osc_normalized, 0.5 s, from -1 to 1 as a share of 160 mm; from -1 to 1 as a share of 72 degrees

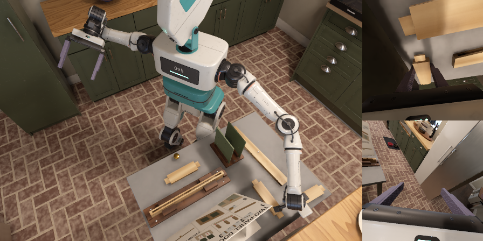R 411 -355 465, 85 7 -53, 30 -88 37, 128. L 295 743 19, -45 32 -84, -57 -82 0, 50. Base. Camera 829 408 1171, -48 -28 -83, -49 87 -2

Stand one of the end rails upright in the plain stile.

[0.000, 0.000, 0.000, 0.000, 0.000, 0.000, -1.00, -0.001, 0.000, 0.192, 0.000, 0.000, 0.000, 0.38, 0.000, 0.000, 0.000]
